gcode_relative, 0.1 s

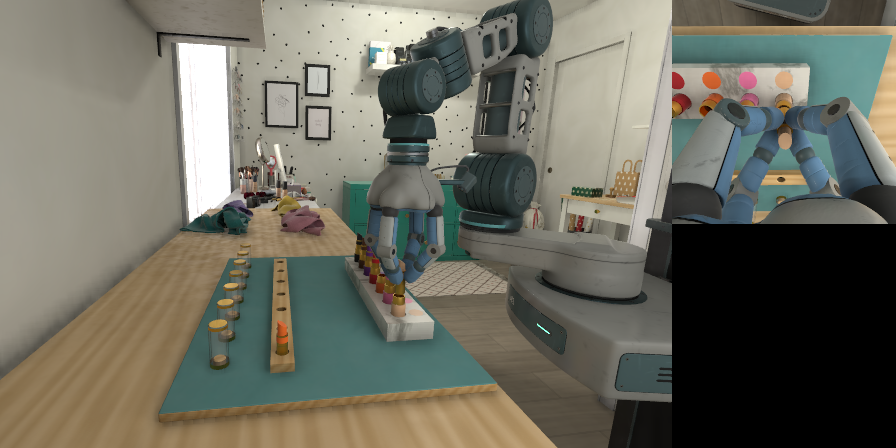R 390 79 111, 0 1 -100, 54 84 1, 10, tips 0 -14 157, 15 0 157, 0 15 158, -14 0 157. Base. Camera 466 597 282, 5 -98 -20, -100 -5 2

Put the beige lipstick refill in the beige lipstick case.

G91 G1 X-0.1 Y-0.2 Z-7.0 A0.0 B0.0 C0.0 S0.0
